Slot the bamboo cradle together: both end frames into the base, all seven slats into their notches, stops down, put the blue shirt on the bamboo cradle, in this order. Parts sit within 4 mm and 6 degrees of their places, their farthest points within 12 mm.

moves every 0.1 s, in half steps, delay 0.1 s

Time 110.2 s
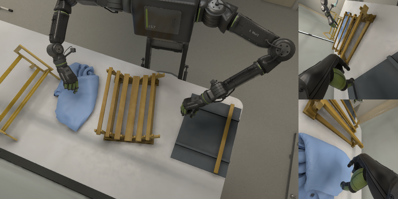C564 R387787414474591468578501438034t515513625i515580625m506543575r490540567l479539560e392714510 L544782371487590460597504477015t515474624i515432626m507457574r490460566l479460559e631698407

L556508480501506498500e522514534
L562508475500508497500
L578512467498510499500
L590514461500510500500
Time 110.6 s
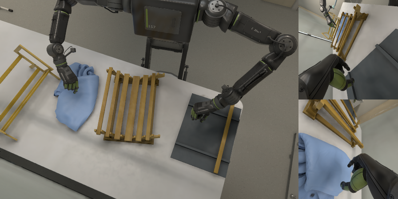C564 R388787414474591468578501438034t515513625i515580625m506543575r490540567l479539560e392714510 L557784365485591461596503472015t515474624i515432626m507457574r490460566l479460559e636700414

L594518459500510500500
L594520459500508500500
L590524461500508500500
L584526463498506499500e489510481
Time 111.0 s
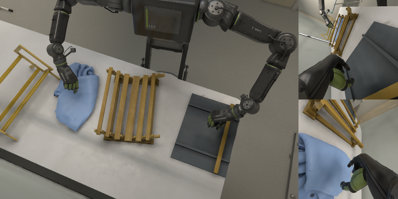C564 R388787414474591468578501438034t515513625i515580625m506543575r490540567l479539560e392714510 L578788357482591462594504466015t515474624i515432626m507457574r490460566l479460559e638702418

L572528469500504497500e488512483
L554524476e490520490
L531522489
L514514495
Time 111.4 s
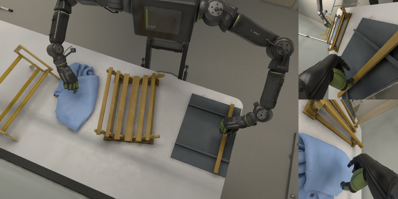C564 R388787414474591468578501438034t515513625i515580625m506543575r490540567l479539560e392714510 L592794350481591463593504463015t515474624i515432626m507457574r490460566l479460559e635705415

L506506499
hold
hold
L500508500
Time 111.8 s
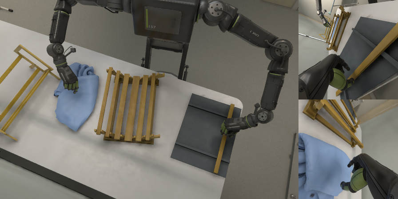C564 R388787414474591468578501438034t515513625i515580625m506543575r490540567l479539560e392714510 L593796350482591463593504463015t515474624i515432626m507457574r490460566l479460559e635707414

L499516502499500502500
L499518502
L499516502e496518502
L500512500e496518502
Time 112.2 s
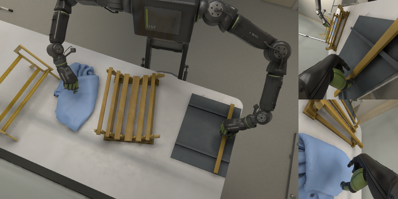C564 R388787414474591468578501438034t515513625i515580625m506543575r490540567l479539560e392714510 L592799350481591462593504463015t515474624i515432626m507457574r490460566l479460559e634709413

L500510503e497512500
L500508503e499508502
Le498508499
L500500500
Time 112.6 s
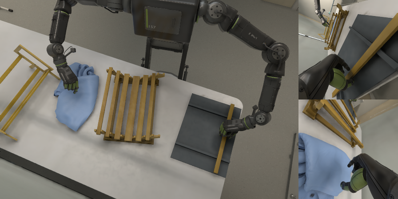C564 R388787414474591468578501438034t515513625i515580625m506543575r490540567l479539560e392714510 L592802350481591462593504463015t515474624i515432626m507457574r490460566l479460559e633712413

L500500500
hold
Lt500495500i500506500
hold
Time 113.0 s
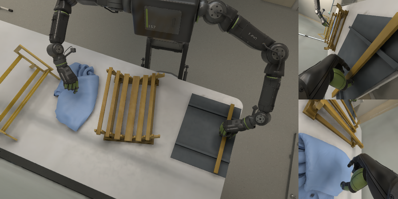C564 R388787414474591468578501438034t515513625i515580625m506543575r490540567l479539560e392714510 L592802350481591462593504463015t515474624i515433626m507457574r490460566l479460559e633712413

Li500506500
Lt500496500i501506500
Li501505498
Lt501490497i502510496m500500498r500499498l500500498
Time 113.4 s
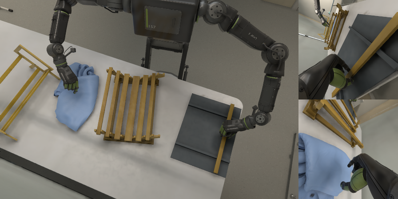C564 R388787414474591468578501438034t515513625i515580625m506543575r490540567l479539560e392714510 L592802350481591462593504463008t515470625i516438626m507457574r490460566l479460559e633712413

Lt502484495i503515494m500500497r500500497
Lt501483494i502516494m500500497r500500497l501500497
L500496503m500500497r500500497
L499488502t502484495m500500497r500500497l501500498
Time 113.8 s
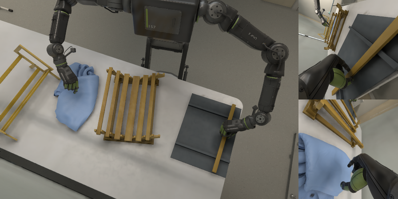C564 R388787414474591468578501438034t515513625i515580625m506543575r490540567l479539560e392714510 L592802350481591462593504463006t515469624i516440625m507457571r490460563l479460557e633712413

L495476504m500500497r500500497l500500498
L480460510m500500497r500500497l500500498e515484517
L464446518500498500500e522474527
L442442529500496500500m500500497r500499497l500499498
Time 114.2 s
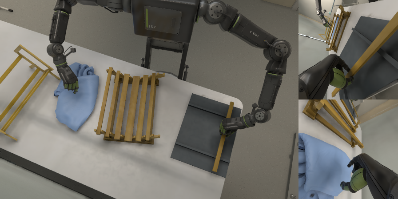C564 R388787414474591468578501438034t515513625i515580625m506543575r490540567l479539560e392714510 L589796351481591462593504464006t515469624i516440625m507456567r490460560l479460554e635710416

L424444537500494500500
L413452544500492500500m500500497l500499498
L409460546502490501500
L408468548502490501500m500499498r499499499l500499499
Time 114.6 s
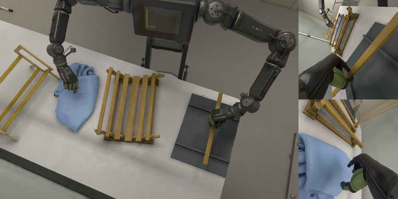C564 R388787414474591468578501438034t515513625i515580625m506543575r490540567l479539560e392714510 L573785360484591461595503469006t515469624i516440625m507456564r490459557l479459552e639704421

L406470547502490501500
L407474545502490501500
L411478543499490502500r500498499
L413480544499490502500e482508468
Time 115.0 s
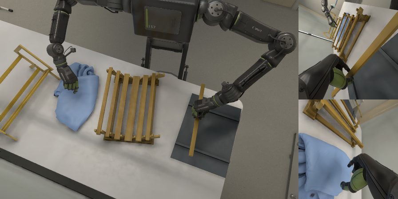C564 R388787414474591468578501438034t515513625i515580625m506543575r490540567l479539560e392714510 L552779369487591460597503476007t515469624i516440625m507455563r490458556l478458551e638703419

L412482546502490501500
L409484546502490501500
L409488546502490501500
L408490548500490500500
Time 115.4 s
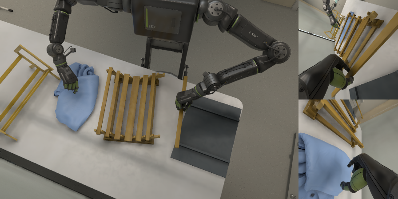C564 R387787414474591468578501438034t515513625i515580625m506543575r490540567l479539560e392714510 L532776379490591460598504483007t515469624i516440625m507455563r490457556l478458551e632708411

L406490547499490502500
L414494543499492502500
L426500537500494500500
L448504528
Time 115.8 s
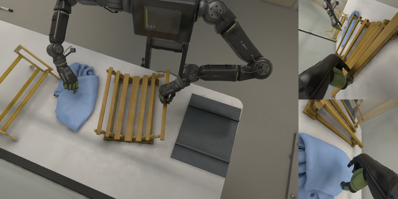C564 R387787414474591468578501438034t515513625i515580625m506543575r490540567l479539560e392714510 L513774388492591459599504489007t515469624i516440625m507455563r490457556l478458551e618724402

L472508516
L488506509
hold
hold
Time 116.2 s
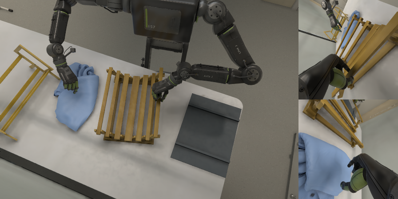C564 R387787414474591468578501438034t515513625i515580625m506543575r490540567l479539560e392714510 L506776391493591459599504490007t515469624i516440625m507455563r490457556l478458551e610731399

L502500501
hold
hold
hold
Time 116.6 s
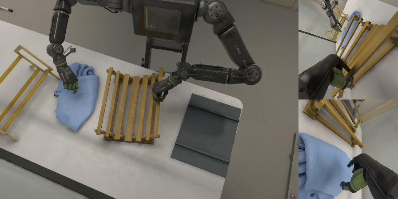C564 R387787414474591468578501438034t515513625i515580625m506543575r490540567l479539560e392714510 L506776391492591459599504490007t515469624i516440625m507455563r490457556l478458551e610731399

L504500501
hold
hold
L502500501
L500506503497500500500
